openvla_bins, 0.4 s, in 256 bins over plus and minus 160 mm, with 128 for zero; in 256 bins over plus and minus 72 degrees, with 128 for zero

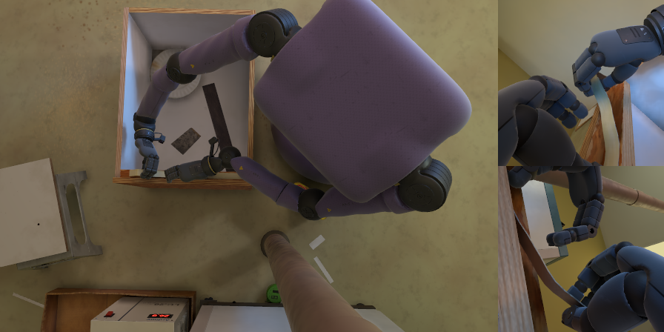R -336 30 1292, -28 96 3, 56 18 -81, 0, tips 18 28 105, 26 44 102, 7 44 102. L -231 32 1311, -50 33 80, 81 -16 57, 53, tips 16 -6 106, 26 -75 106, 7 -75 106. Camera 1787, 0 -9 -100

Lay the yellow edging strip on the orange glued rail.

128 128 128 128 128 128 50 127 120 129 128 134 131 128 134 131 128 128 128 128 128 128 170 128 128 128 128 128 128 128 128 128
